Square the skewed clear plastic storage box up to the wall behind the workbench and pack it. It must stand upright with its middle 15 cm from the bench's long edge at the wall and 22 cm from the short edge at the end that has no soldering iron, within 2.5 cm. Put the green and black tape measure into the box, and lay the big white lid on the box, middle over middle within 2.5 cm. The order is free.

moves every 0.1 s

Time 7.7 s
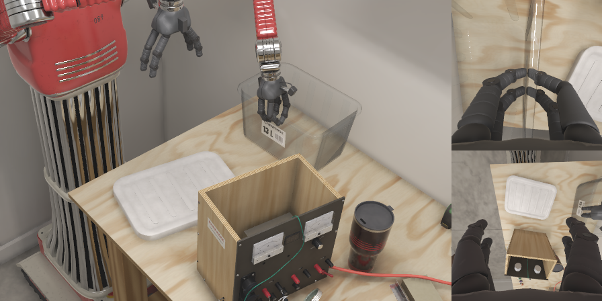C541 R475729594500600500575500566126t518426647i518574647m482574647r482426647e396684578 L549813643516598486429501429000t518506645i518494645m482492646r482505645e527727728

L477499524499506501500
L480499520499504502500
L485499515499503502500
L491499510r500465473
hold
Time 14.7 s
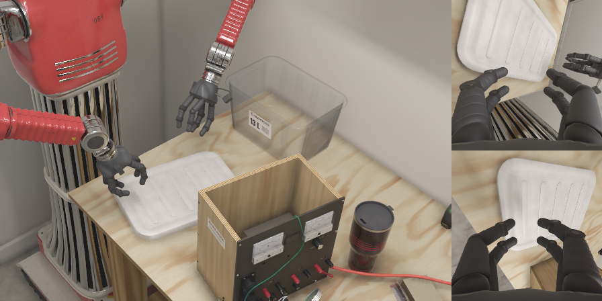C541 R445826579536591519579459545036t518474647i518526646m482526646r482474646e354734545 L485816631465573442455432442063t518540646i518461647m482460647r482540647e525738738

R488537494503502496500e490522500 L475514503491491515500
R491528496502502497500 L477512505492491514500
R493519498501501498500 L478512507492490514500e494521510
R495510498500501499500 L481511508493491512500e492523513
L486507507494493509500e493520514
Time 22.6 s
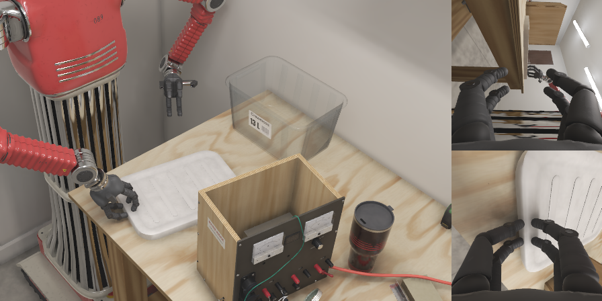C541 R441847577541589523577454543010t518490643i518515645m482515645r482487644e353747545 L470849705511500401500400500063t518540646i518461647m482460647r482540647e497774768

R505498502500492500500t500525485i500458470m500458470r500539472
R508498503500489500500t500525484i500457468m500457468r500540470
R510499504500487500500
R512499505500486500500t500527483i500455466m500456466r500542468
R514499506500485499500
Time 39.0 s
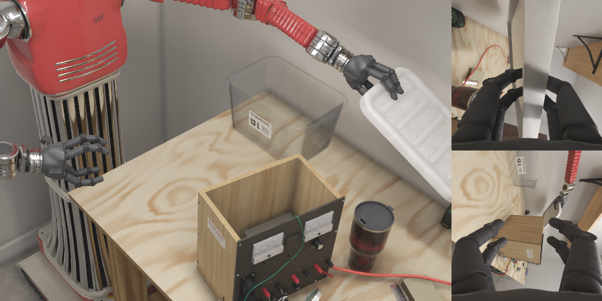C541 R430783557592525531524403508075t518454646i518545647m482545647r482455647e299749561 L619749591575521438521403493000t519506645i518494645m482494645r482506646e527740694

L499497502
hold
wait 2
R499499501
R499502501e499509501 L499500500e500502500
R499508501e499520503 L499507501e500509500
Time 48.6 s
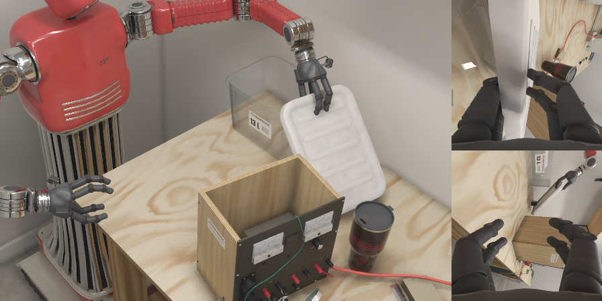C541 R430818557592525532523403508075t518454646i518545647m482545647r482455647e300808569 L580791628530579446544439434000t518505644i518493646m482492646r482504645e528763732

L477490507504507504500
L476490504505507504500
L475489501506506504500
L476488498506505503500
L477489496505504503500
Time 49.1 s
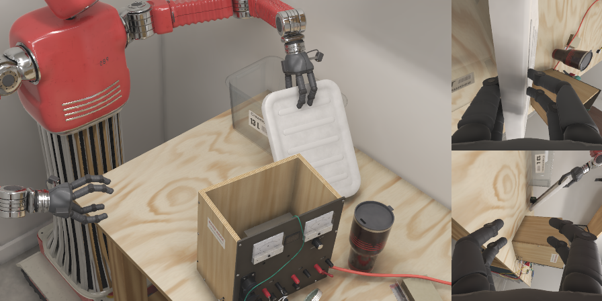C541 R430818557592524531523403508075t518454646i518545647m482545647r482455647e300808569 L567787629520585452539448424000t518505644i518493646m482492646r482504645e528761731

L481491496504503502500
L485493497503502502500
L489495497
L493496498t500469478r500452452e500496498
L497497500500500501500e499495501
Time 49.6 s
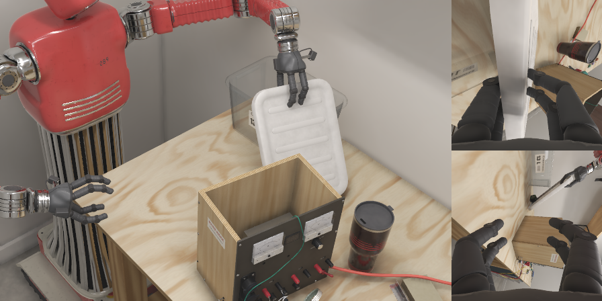C541 R430818557592525531523403508075t518454646i518545647m482545647r482455647e300808569 L561785627517588455539452421000t518505644i518493646m482492646r482504645e528759728

Le500498499
L499498501500500500500
hold
R500498501t500502500i500498500m500498500r500502500 L500498501
R504497502501500500500t500505500i500495500m500495500r500505500 L501497502
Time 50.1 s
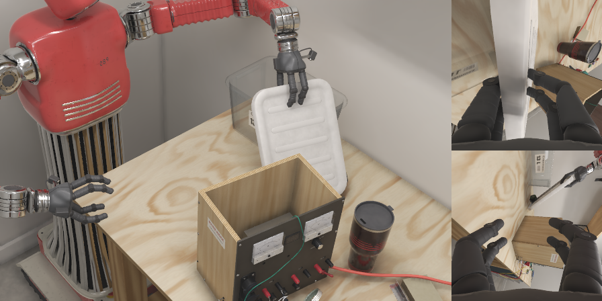C541 R430817557592525532523403508073t518455646i518544647m482544647r482456647e300808569 L561785628517588455539452421000t518505644i518493646m482492646r482504645e528758728

R510495504503500500500t500505500r500505500 L503495501499499499500
R519491507506500501500t500501500i500499500m500499500r500501500 L506493501
R528487510509499501500t500511499i500484498m500484498r500516498 L509490502499498498500
R537483512511499501500t500501500i500499500m500499500r500501500 L511489502498498498500i500546460m500550451r500453453
R542482514513499501500t500509499i500488498m500488498r500512498 L511488502498498499500
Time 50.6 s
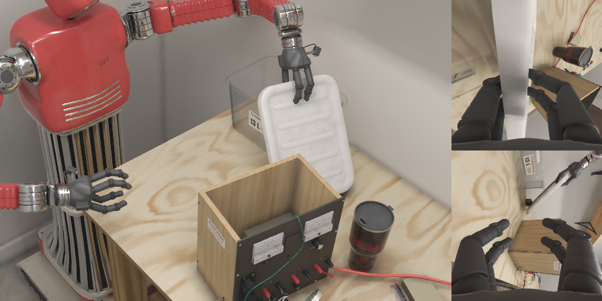C541 R445812562591521536525403494055t518463646i518535646m482535646r482465646e311813564 L566781628520587454540450423000t518505644i518493646m482493646r482504645e528758728

R545480516514500501500t500497501i500505501m500505501r500495501 L511486502498498499500
R545480516514500501500r500495501e545506486 L510484502498497498500
R546479516514499501500i500507501m500507501r500493501e547503487 L508479503497497497500
R545480516513499501500t500498500 L504475504497497497500
R546480516514500501500 L498470505497497497500
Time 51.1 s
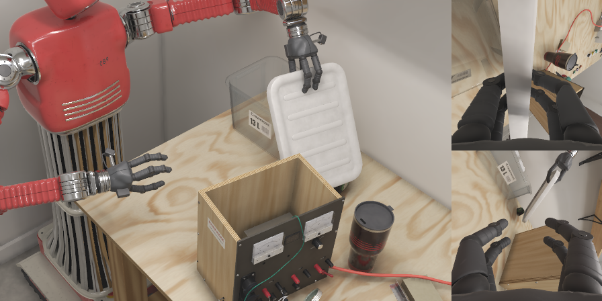C541 R468802570590514542527408472061t518461647i518538647m482538647r482461647e336816557 L570773629525584452542446427000t518505645i518493646m482493646r482505645e528755727

R545481515514500501500 L491469505498497497500
R545480516514499501500 L483471505498498497500
R545480516513499501500 L478475504498499497500
R545481516513500501500 L477484504
R544481516513500501500e544493503 L477490502
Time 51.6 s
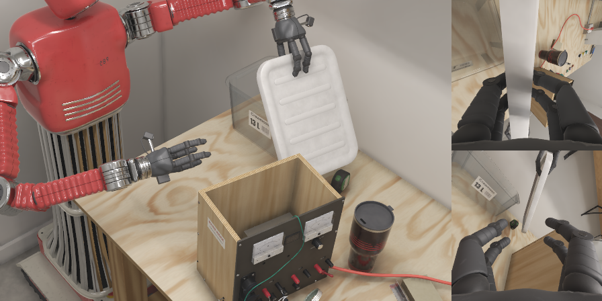C541 R496791579589503546530420447062t518461647i518539647m482539647r482461647e363817557 L561760631530582451541442430000t518505645i518493646m482493646r482505645e527752729

R544482516513500501500 L479494501e498495504
R542484516512500501500 L484495501
R541486517510500501500 L489496502
R539489517509500501500 L493497502500501500500
R536493517507500501500 L496498501
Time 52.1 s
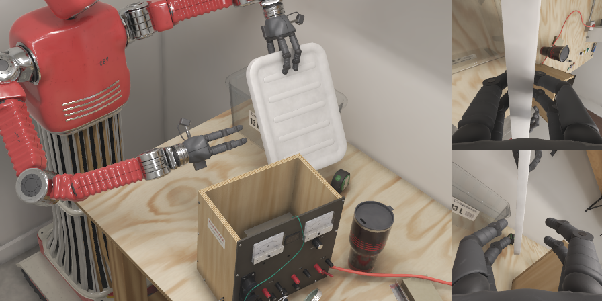C541 R519784588588496547532433433062t518461647i518539647m482539647r482461647e387813563 L554758631530582451541443429000t518505645i518493646m482493646r482505645e526750731

R530496516505500500500
R521496512503501500500
R512497508
R504498504
R501499502500500500500
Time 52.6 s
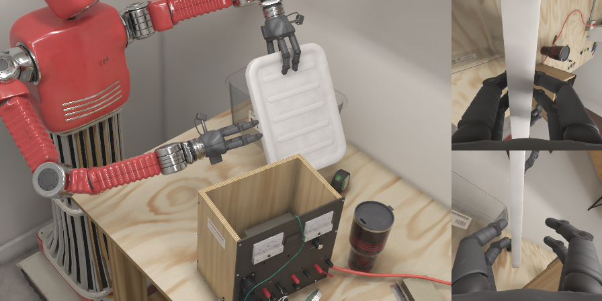C541 R527784592589494546532436430062t518461647i518539647m482539647r482461647e397812568 L554759631530582451541443429000t518505645i518493646m482493646r482505645e526750730

hold
hold
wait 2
R498498500
hold
R498498501 L498498500
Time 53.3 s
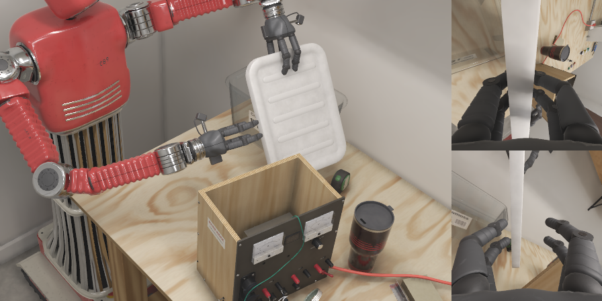C541 R527783592589494546532436430062t518461647i518539647m482539647r482461647e397812568 L554759631530582451541443429000t518505645i518493646m482493646r482505645e526750730

hold
hold
hold
R502501505502500501500t500504500i500496500m500496500r500504500
R506502509504499502500t500505500i500495500m500495500r500505500
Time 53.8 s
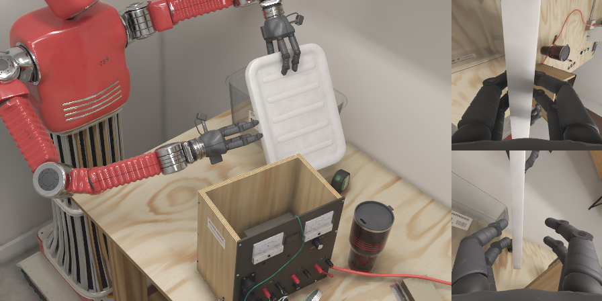C541 R528784593589494546533438429058t518463647i518537647m482537647r482463647e397812568 L554759631530582451541443429000t518505645i518493646m482493646r482505645e526750730

R512504515505499503500t500505500i500495500m500495500r500505500e511498507
R518504519506499503500t500501500i500498500m500498500r500502500e516497511
R523502519504499502500t500512498i500483497m500484497r500516497e521495515
R526499518t500502500i500498500m500498500r500501500
R527497517t500507498i500491498m500491498r500509498
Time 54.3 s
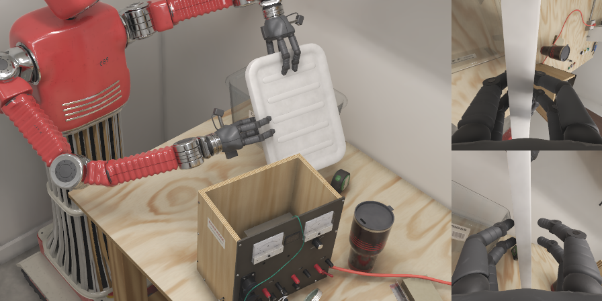C541 R540786602588494547537444426040t518471646i518527646m482528646r482472646e407810575 L554759631530582451541443429000t518505645i518493646m482493646r482505645e526750730

R526497516t500496501i500506501m500506501r500495501
R520498512 Lt500469479m500550451
R513498508
R506498504 L499497501
hold
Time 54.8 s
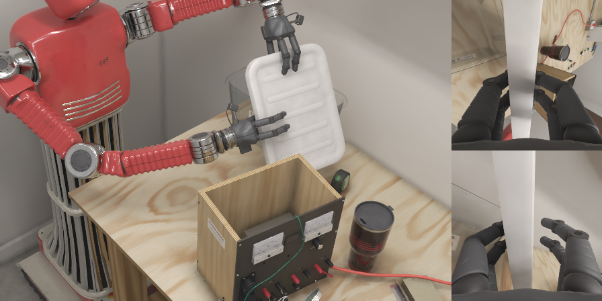C541 R548785607588494547536444426047t518468647i518532647m482532647r482469646e416806583 L554759631530582451541443429000t518506645i518493646m482493646r482505645e526750730

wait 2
Rt500504500i500496500m500497500r500503500
Rt500506500i500495500m500495500r500505500
Ri500495500
Rt500506500i500495500m500495500r500505500
Rt500506500i500495500m500495500r500505500
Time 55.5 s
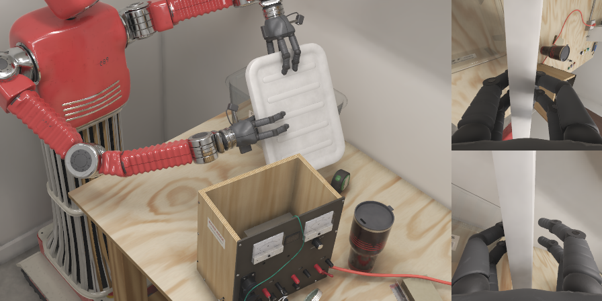C541 R548786607588495547536444426035t518475647i518526647m482527647r482474646e416806583 L554758631530582451541443429000t518506645i518494646m482493646r482505645e526750730

Rt500506500i500495500m500495500r500505500
Rt500506500i500495500m500495500r500505500
Rt500506500i500495500m500495500r500505500
Rt500506500i500495500m500495500r500505500
Rt500506500i500495500m500495500r500505500
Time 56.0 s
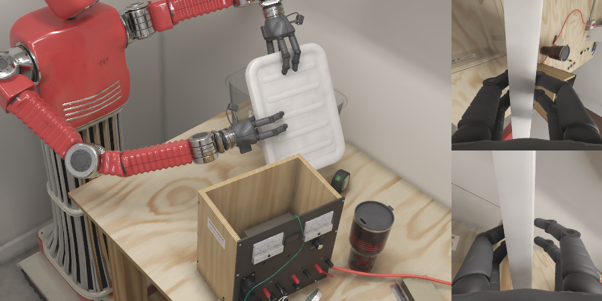C541 R548786607588495547536444426018t518485647i518519647m482520647r482481646e416806583 L554758631530582451541443429000t518506645i518493646m482493646r482505645e526750730

Rt500506500i500495500m500495500r500505500
Rt500506500i500495500m500495500r500505500
Rt500506500i500495500m500495500r500505500
Rt500506500i500495500m500495500r500505500
Rt500500499i500495500m500495500r500505500
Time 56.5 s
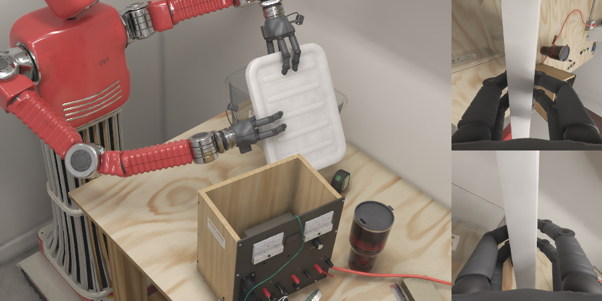C541 R548786607588495547536444426003t518493647i518512647m482513647r482488647e416806583 L554758631530582451541443429000t518505645i518493646m482493646r482505645e526750730

R499498501i500495500m500495500r500505500
Ri500494500m500495500r500505500
Ri500495500m500495500r500505500
Rt500508497i500489495m500490495r500511495
Rt500523487i500469479m500470480r500532479 Li500546459m500549450r500452454
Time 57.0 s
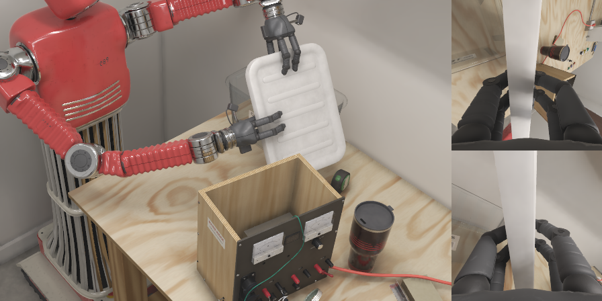C541 R548786607588495547536444426000t518492646i518507647m482507647r482492647e416806583 L554758631530582451541443429000t518506645i518493646m482493646r482505645e526750730

Rt500534476i500455460m500456462r500546460
Rt500536472i500452454m500453456r500548454
Rt500535473i500453455m500454457r500547455
Rm500454458r500547457 L499498501t500483491i500528484m500531480r500470481
Rt500534474 Lt500501500i500501500m500501500r500499500
Li500499500m500500501r500499500
Lm500499500r500500499
R499498501500500500500 Lt500500499r500499499
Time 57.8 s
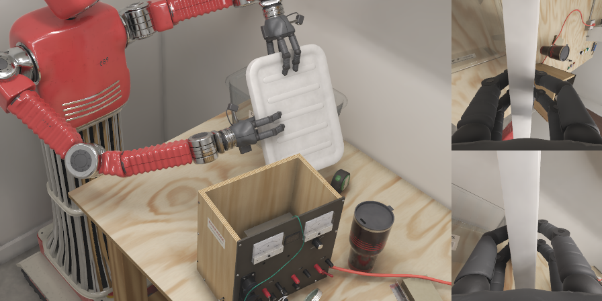C541 R548786607588495547536444426000t519494645i518506646m482506645r482494645e416806583 L554758631530582451541442429001t518508646i518491647m482491647r482508647e526750730

Li500501499m500500499r500500499
Lt500505500i500497499m500496499r500504499
Lt500511500i500491499m500491499r500511499
Lt500513501i500486499m500488500r500514500
R499497501 Lt500513501i500487500m500487501r500514501
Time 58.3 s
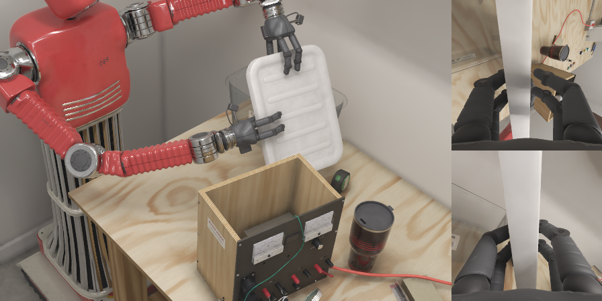C541 R548786607588495547537444426000t519494645i518506646m482506645r482494645e416806583 L554758631530582451541442429023t518520646i518481646m482481646r482519646e526750730

Lt500511501i500488501m500488501r500512501
L499499501t500511501i500489501m500489501r500511501
Lt500511500i500489500m500489500r500512500
Lt500509500i500491500m500490500r500510500
Lt500505500
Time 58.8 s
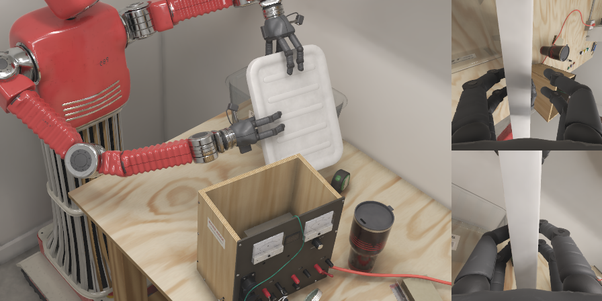C541 R548786607588495547537444426000t519494645i518506646m482506645r482494645e416806583 L554759631530582451541442429055t518536647i518465646m482465647r482535646e526751731

Lm500497500
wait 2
L497493504
L494486508
L490477515
L488470519
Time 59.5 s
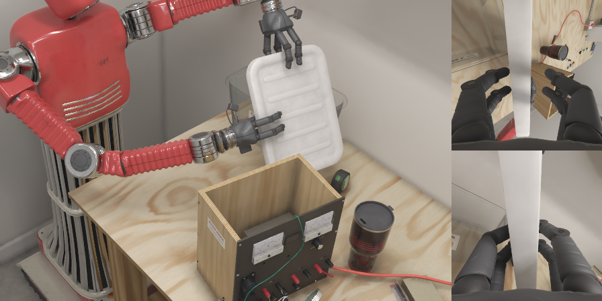C541 R548786607588495547537444426000t519494645i518506646m482506645r482494645e416806583 L552754634530582451541442429058t518537647i518464646m482463647r482537646e525749732

L487465522
R498498501 L487465521
R494497498499500498500 L494472514
R488495495497500497500 L502479506501499500500
R478493488494500496500 L509487499e499490492
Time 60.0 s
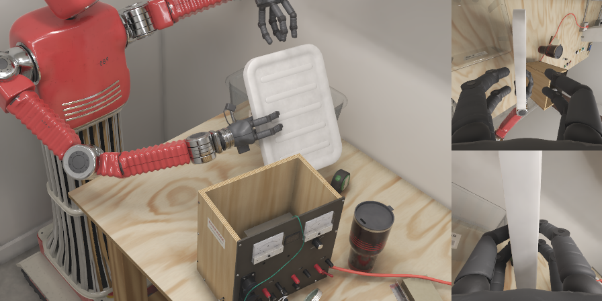C541 R546785606588494547536442427000t519494645i518506646m482506645r482494645e414807581 L548739642530582451541442429058t518537647i518464646m482463647r482537646e524744732

R469491483490499494500 L512492494501499500500e499491492
R459489481487499491500 L516497490501498500500
R452489483485498489500t500534475i500452454e462513474 L522501485502497500500
R450490488485498489500 L529509478504495500500
R452490493486498488500 L533516473505493499500
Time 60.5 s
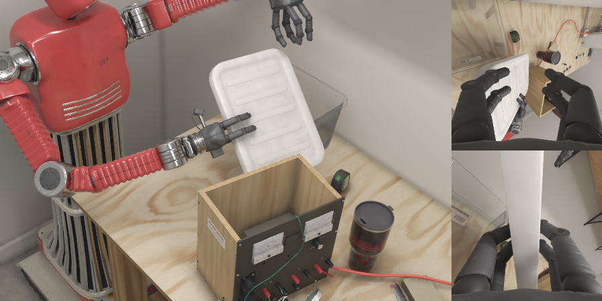C541 R524781597586493550526421444000t519494645i518506646m482506645r482494645e396813568 L560739635532584456545446429058t518537647i518464646m482463647r482537646e524740723

R452491498486497487500 L536522471506492499500
R453491502486497487500 L536524472506492498500
R454491503486497486500 L535528473506491498500
R453492503486496486500 L534533475506491499500e498502464
R455493504487496486500 L531536479506491499500
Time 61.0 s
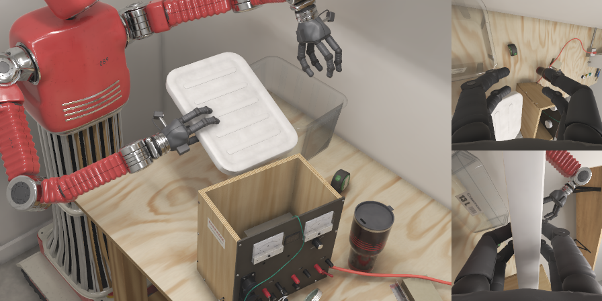C541 R498777597581488557508405469000t519494645i518506646m482506645r482494645e377822564 L579754620538588472555454430058t518537647i518464646m482463647r482537646e525740702

R457493505488496486500 L530538482506491498500
R462495505489496487500 L527541484506491498500
R469496505491497489500 L524543486505492499500
R479496504494497492500e488508503 L520543488504493499500
R486497503496498494500e493504502 L517545491504494499500
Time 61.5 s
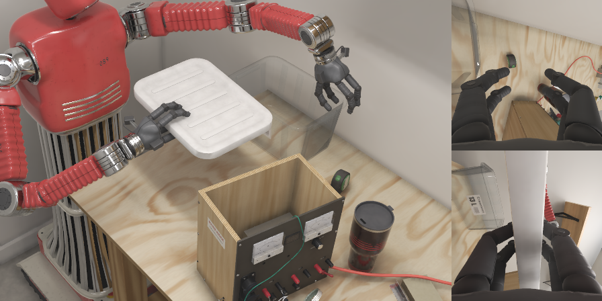C541 R481776599575484564490401486000t519494645i518506646m482506645r482494645e366828566 L593775613541590486564460435058t518537647i518464646m482463647r482537646e522747683

L513544493503496499500
R498498501 L509543495502497499500
R499498502 L506544497502497499500
L503543498
L502542499501499500500
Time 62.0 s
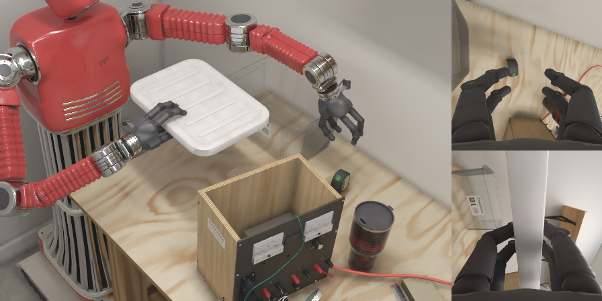C541 R478775600574483565487402489000t519494645i518506646m482506645r482494645e365828566 L599802609543590494569463437058t518537647i518464646m482463647r482537646e522759677

L502542500e502518500
L501541499500499500500
L501537500501499499500
L500528500
L500516501
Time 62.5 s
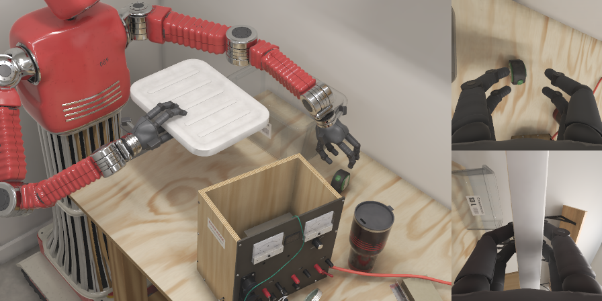C541 R479775600574483565487402488000t519494645i518506646m482506645r482494645e365829566 L600823609544590497569464438058t518537647i518464646m482463647r482537646e523768675

L499506501
hold
Rt500533476i500452453
hold
L500499501
L500501501499499501500
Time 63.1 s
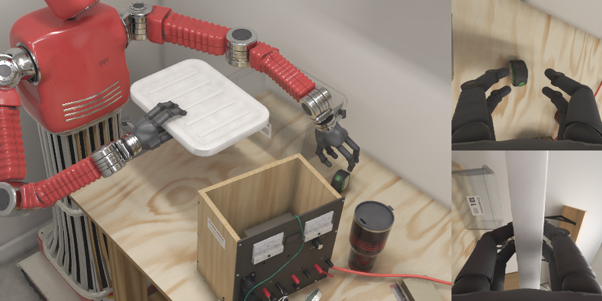C541 R478775600574483565487402489000t519494645i518506646m482506645r482494645e365829566 L600825609544590496570464438058t518537647i518464646m482463647r482537646e523769676

L500506501498497502500
L500512502496495503500
L501518502495495503500
L502521502495495503500
L501522502496496503500
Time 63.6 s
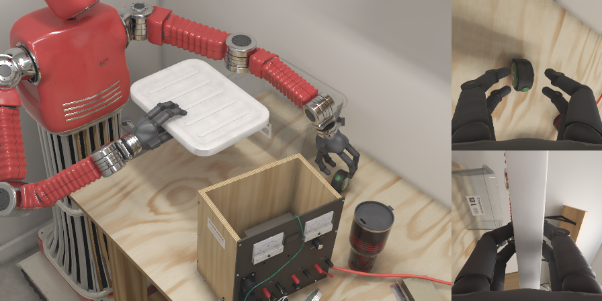C541 R478775600574483565487402489000t519494645i518506646m482506645r482494645e365829566 L601835609539592493577464447058t518537647i518464646m482463647r482537646e522774674

L500520501
L500517501
L500513501
L500509501
L499504500
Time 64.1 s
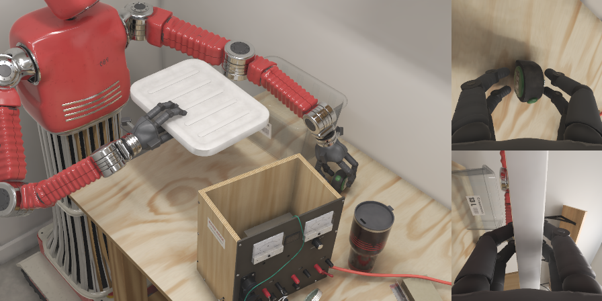C541 R478775600574483565487402489000t519494645i518506646m482506645r482494645e365829566 L601843610538592493577464448058t518537647i518464646m482463647r482537646e521779672

L499500500
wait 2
Lt500498500i500502500m500502500r500498500
Lt500495500i500505500m500505500r500495500
Lt500491500i500508500m500509500r500492500
Lt500490500i500510500m500511500r500489500
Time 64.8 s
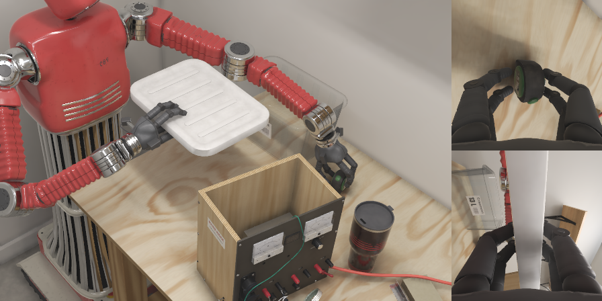C541 R478775600574483565487402488000t519494645i518506646m482506645r482494645e365829566 L601843609538592493577464448045t518530647i518469646m482469647r482531646e521779672

Ri500452451 Lt500489500i500512500m500511500r500488500
Lt501500500i500512500m500511500r500488500
Lt500495499i500505499m500506499r500495499
Lt500484494i500517493m500521492r500481493
Lt500473488i500529485m500533483r500467483
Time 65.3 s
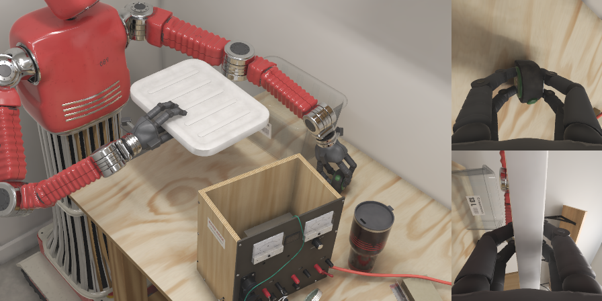C541 R478775600574483565487402488000t519494645i518506646m482506645r482494645e365829566 L601843610538592493577464448029t518524646i518479646m482477647r482522646e521779672

Lt500472488i500534482m500537480r500463481
Lm500537480r500465482
Lt500475489i500534482r500466483
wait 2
L499492501
L499483502
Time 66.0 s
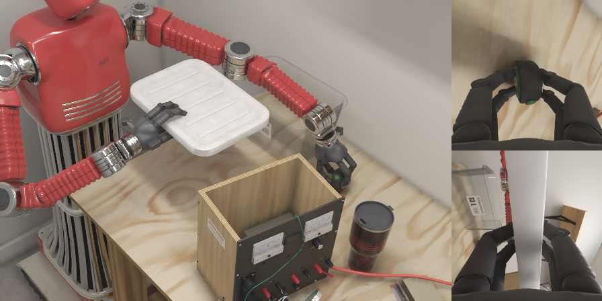C541 R479775599574483565487402488000t519494645i518506646m482506645r482494645e365829566 L601842610538592493577464448027t519522645i518479646m482478646r482521645e521779672

L498469503
L496458504e508477512
L494449506500499501500
L493444508500498501500
L492443509
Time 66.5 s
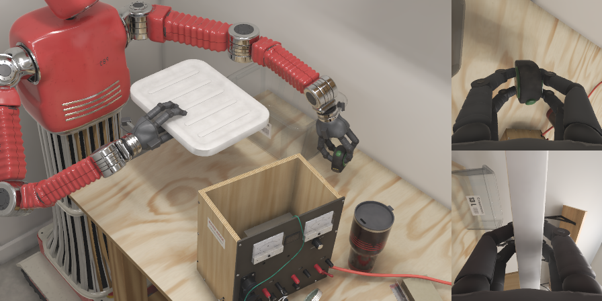C541 R478775600574483565487402488000t519494645i518506646m482506645r482494645e365828566 L599818612538592493578465449027t519522645i518479646m482478646r482521645e524767679

L492444510501499501500
L492443511501498501500
L490443513500498501500e500472510
L486451522501497502500e502474520
L483458532501496503500
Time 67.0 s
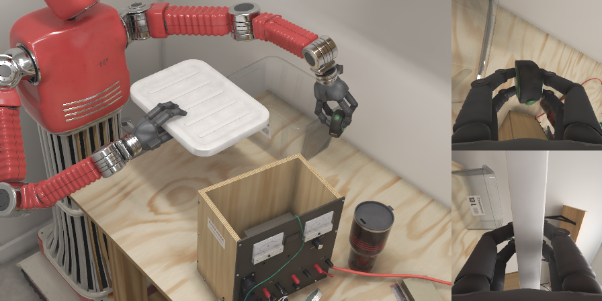C541 R479775599574483565487402488000t519494645i518506646m482506645r482494645e365829566 L593791621535593497581467452027t519522645i518479646m482478646r482521645e525754687

L479471541501496503500
L476485548502495504500t500476490m500538479r500467484
L476494550502494505500
L476497550502494504500
L475503551502495504500e500507551
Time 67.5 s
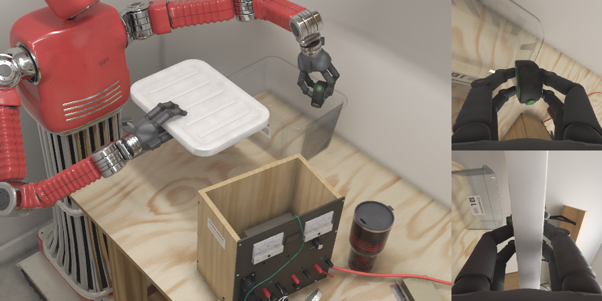C541 R479775599574483565487402488000t519494645i518506646m482506645r482494645e365829566 L581785646530595502587474459027t519522645i518479646m482478646r482521645e528752713

L476511549502495504500e498509547
Rt500533477 L481526539502496504500e497514539
L487540527501497503500e497519532
L492551515501498502500e498520522
L496554507e499516512
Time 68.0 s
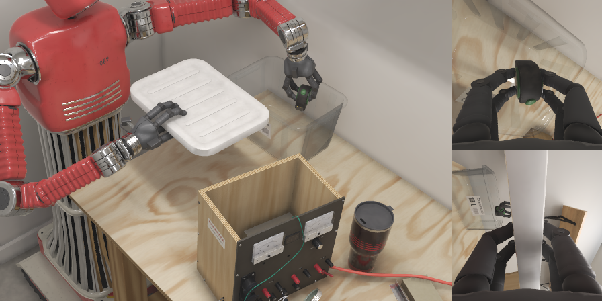C541 R479775600574483565487402489000t519494645i518506646m482506645r482494645e365828566 L573805662525597506591479464027t519522645i518479646m482478646r482521645e527760732

L497555503
L498552502
L498552502
L498548502
L498539501
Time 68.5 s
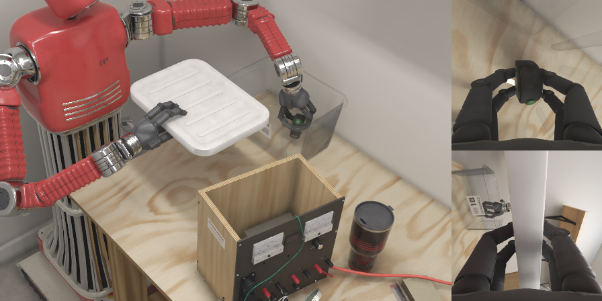C541 R479775600574483565487402489000t519494645i518506646m482506645r482494645e365828566 L573834663525597506591479464027t519522645i518479646m482478646r482521645e527769735

L499526501
L499517501
L499511501
L499505500
hold
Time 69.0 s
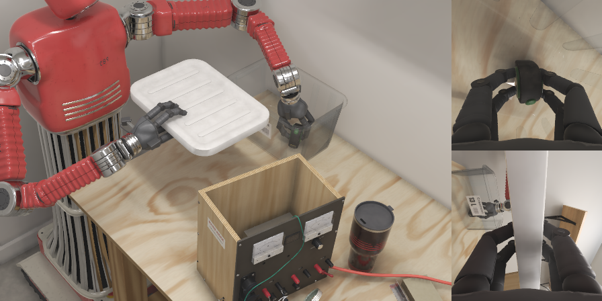C541 R478775600574483565487402489000t519494645i518506646m482506645r482494645e365828566 L573842662525597506591479464027t519522645i518479646m482478646r482521645e527772734

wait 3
L499499501t499482493i501527487m501530485r501474489
Lt500494498i500510497m500511496r500491497
Lt500501500i500500501m500500501r500500501
Rt500532478i500452450 Li500499500m500499500r500501500
Lt500501500
Li500500499m500500499r500501500
Lt500503500i500498499m500498499r500503500
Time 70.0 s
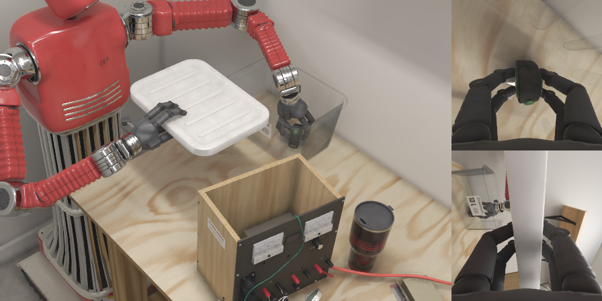C541 R478775600574483565487402488000t519494645i518506646m482506645r482494645e365828566 L573842663525597506591479464032t519524645i518476646m482475647r482523645e527772734

Lt500507501i500492500m500492500r500508501
Lt500510501i500489501m500490500r500510501
Lt500507501r500509501
Lt500504500m500496500
hold
L499497500t500501500
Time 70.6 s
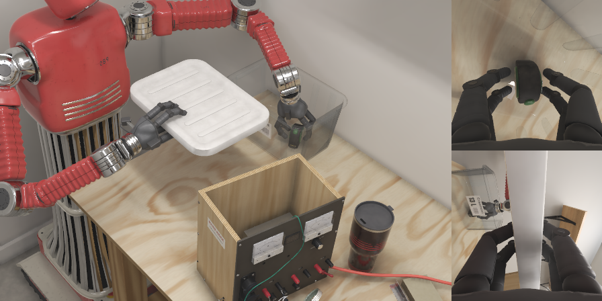C541 R478775600574483565487402489000t519494645i518506646m482506645r482494645e365828566 L573842663525597506591479464053t519534646i518465647m482465646r482534647e527772734

L499492500
L499485500
L498474501
L497465501e499488504
L498457500
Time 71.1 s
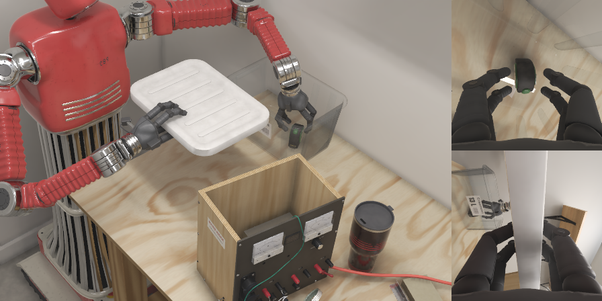C541 R478775600574483565487402489000t519494645i518506646m482506645r482494645e365828566 L572832662525597506591479464054t519535646i518465647m482465646r482534647e527769735

L500454499499501500500
L501450498499501499500
L501448499499501499500
L501447498498501499500
R500498501 L502447498498502499500e500483494
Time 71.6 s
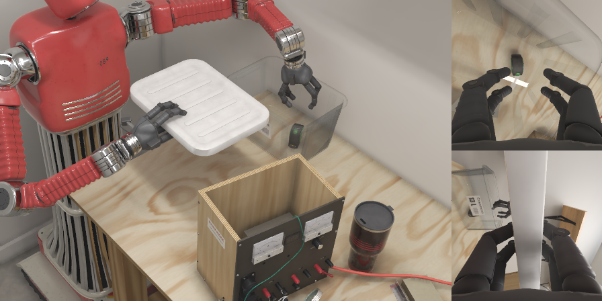C541 R478775600574483565487402488000t519494645i518506646m482506645r482494645e365829566 L573806661526596503590477463054t519535646i518465647m482465646r482534647e527763735

R503499504 L502447497499502498500e500482492
R507500507 L504449495498501498500e500481489
R514503514 L509452488497502498500e501481482
R521505520 L514458481497503498500e502484475
R529507527500499500500 L521466472496504497500e502485469
